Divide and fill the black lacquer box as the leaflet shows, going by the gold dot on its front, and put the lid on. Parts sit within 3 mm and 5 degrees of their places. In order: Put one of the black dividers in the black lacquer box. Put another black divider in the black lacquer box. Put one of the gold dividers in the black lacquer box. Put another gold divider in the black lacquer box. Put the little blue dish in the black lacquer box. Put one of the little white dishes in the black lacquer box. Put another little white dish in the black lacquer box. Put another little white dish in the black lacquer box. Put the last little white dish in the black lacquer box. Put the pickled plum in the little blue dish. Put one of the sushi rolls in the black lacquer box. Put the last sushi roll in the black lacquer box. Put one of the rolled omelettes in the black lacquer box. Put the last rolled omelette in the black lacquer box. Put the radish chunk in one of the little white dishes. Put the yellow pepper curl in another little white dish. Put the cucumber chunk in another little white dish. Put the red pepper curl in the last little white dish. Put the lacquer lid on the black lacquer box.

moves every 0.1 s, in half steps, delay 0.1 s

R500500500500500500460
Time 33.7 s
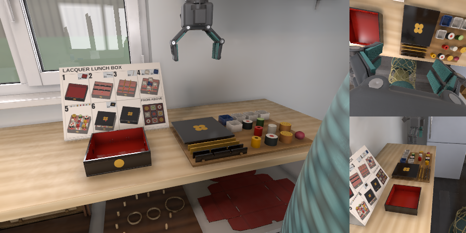C521 R516514403500600500599500511112e614423342

R503508496500508500460
R508522489500522500460
R512532484500532500460
R512534484500534500460
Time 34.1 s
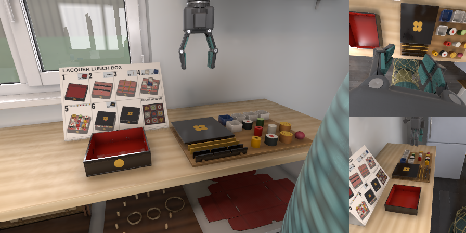C521 R517518401500600500600500497054e613421339

R514536483500534500460
R515542481500534500480e491490482
R516546480500534500500
R518550479500534500500
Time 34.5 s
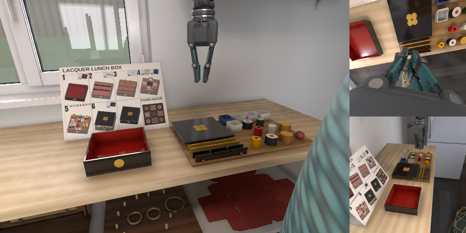C521 R521528397500600500596501471011e610419334

R518550479500534500500
R516548480500534500500
R516546480500534500500
R516544483499534498500e474494485
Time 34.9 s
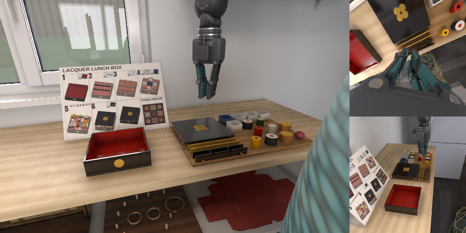C521 R524537393500600500586501449011e606417331

R514542483499534498500e473496487
R512542484500536500500e469496485
R510538485500536500500e468496483
R510536485500534500500e466498484
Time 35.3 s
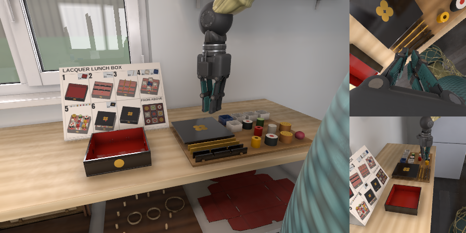C521 R527548389500600500567500425011e598416327

R509536488500534500500e467498486
R510534490500534500500e466500487
R509530491500534500500e466500487
R506530490502534499500e465502489
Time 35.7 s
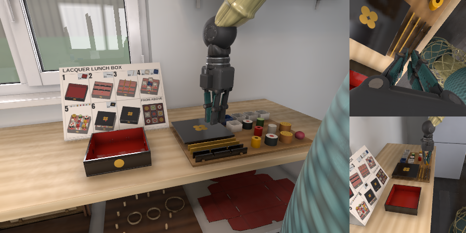C521 R529555387500600500548500412011e592416324

R504528491502532499500e468502492
R505528493500526500500e470504496
R506530494500516500500
R503532496500506500500
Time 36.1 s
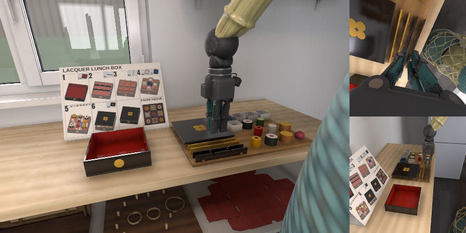C521 R531562385500600500527500404011e585416323

R501524497
hold
hold
R500500500
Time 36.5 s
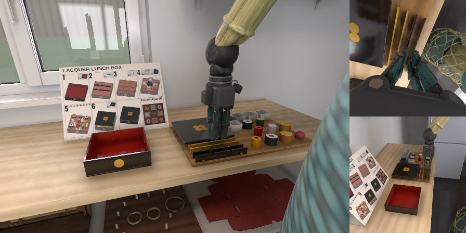C521 R531566385500600500526500403011e582418324

hold
hold
R498500501
hold
hold
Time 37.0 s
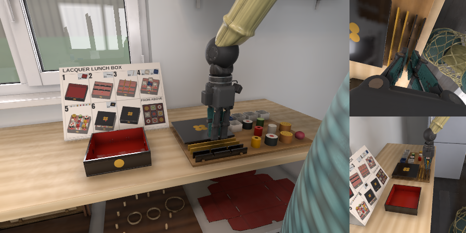C521 R531566385500600500526500403011e582418325

hold
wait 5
R501498497
hold
hold
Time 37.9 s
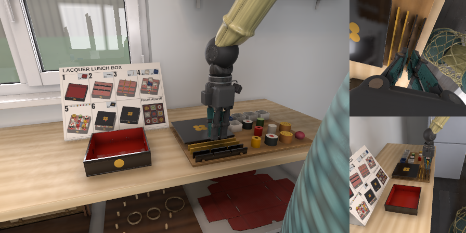C521 R531566385500600500526500403011e582418324

hold
R506514494
R512528489
R517536486
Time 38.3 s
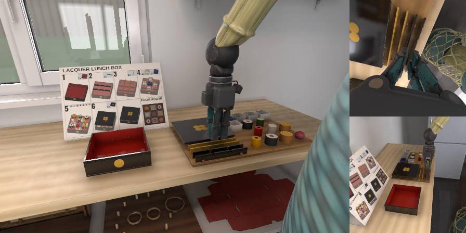C521 R532568384500600500526500403011e581418325

R517538486
R514534488500502500500
R508528494
R503522496
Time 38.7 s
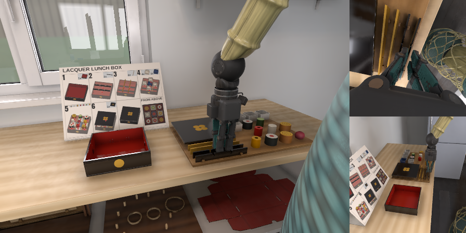C521 R535576381500600500525500403011e579420328

R499518498e496508514
R500510500
R500504500
hold
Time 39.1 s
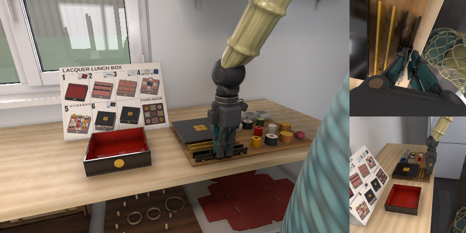C521 R535579381500600500525500403011e578421330

R499500498500500500489
hold
hold
hold
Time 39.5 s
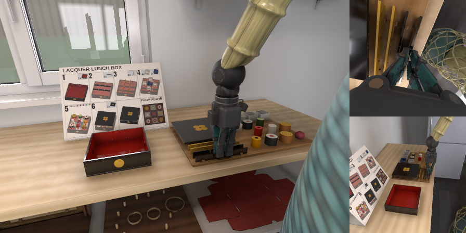C521 R535579381500600500525500403003e578421330

hold
hold
R501476497
R499452498
R495434498
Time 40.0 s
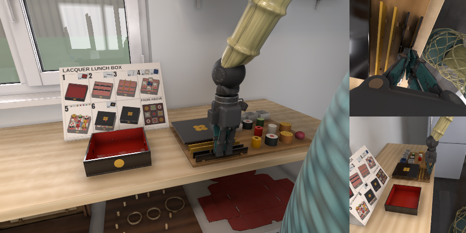C521 R535576381500600500525500403003e581419327

R487432500
R463450504500496500500e508490477
R439472505500492500500e485504497
R416490504500490500500e473516521
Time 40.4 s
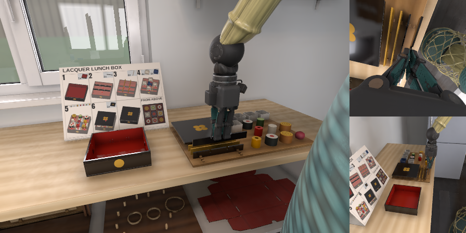C521 R529563381500600500527500404003e582417321

R398496505500490500500e474524541
R392500506500490500500e476530552
R392500506499490503500e471534547
R392498506499490503500e469536548
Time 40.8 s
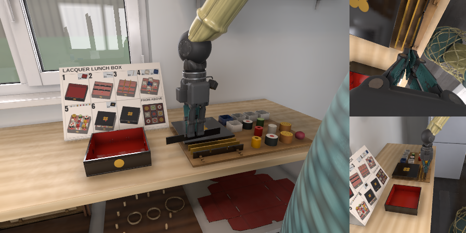C521 R510562382501600500534500406003e577421328

R393498503501490502500e466538546
R394498505501490502500e468544554
R393500503500490500500e476554570
R394502505501490502500e475562572
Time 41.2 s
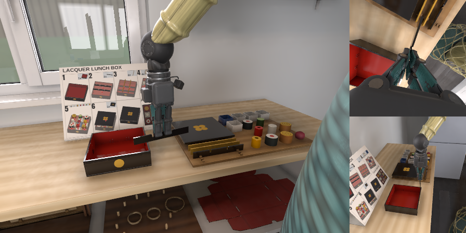C521 R483561383501600500542500409003e568433343

R394504505501492502500e467566565
R398506505501492502500e460568556
R409512504501490502500e462570552
R437518502499490503500e473556539
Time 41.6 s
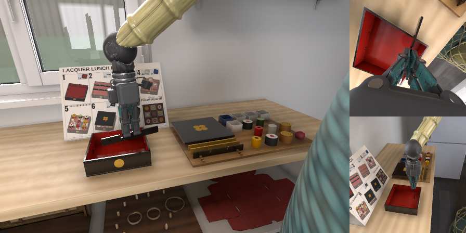C521 R463562385501600500547500412003e561444353

R467518502499494503500e486538528
R487512500e496520518
Re499506507
R499500498
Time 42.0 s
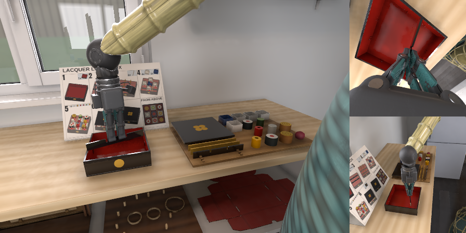C521 R453566385500600500551500414003e557454360

hold
hold
hold
hold
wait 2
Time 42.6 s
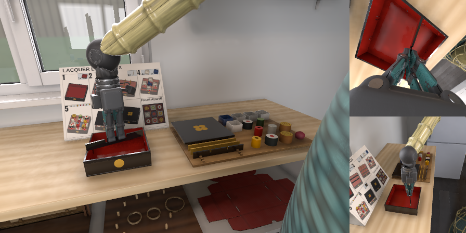C521 R453566385500600500551500414003e558454360

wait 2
R504508503
R505516504
R504520503
R500520500502502499500
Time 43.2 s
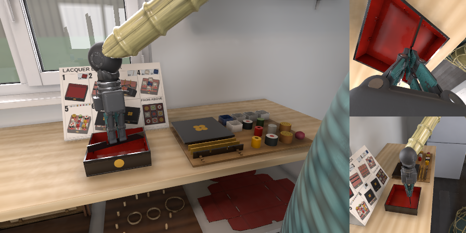C521 R454569386500600500551500414003e557455361

R500518500502514499500e490506499
R500516500500530500500e497510506
R500516500500536500500e501512511
R500516500500532500500e496508505
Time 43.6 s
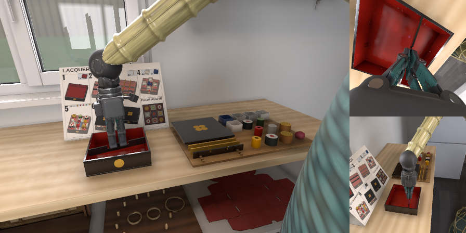C521 R454572386500600500537500407003e556456361

R500520500500520500500e497510506
R502522499e500516513
R502516499e507516517
R501506497e509512516
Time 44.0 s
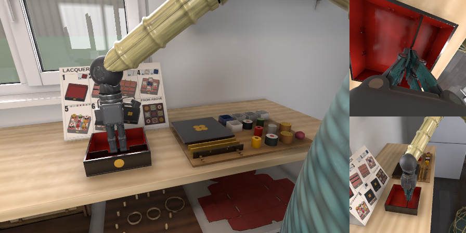C521 R454577386500600500526500403003e555459363

R500502500e505508509
R499504503e500506504
R500504500e499504503
R501502497
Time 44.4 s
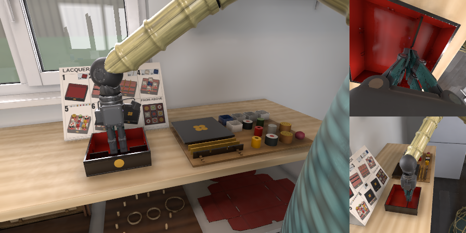C521 R454578386500600500526500403003e556461366

R501500497
R498502501
R498510501
R500514500
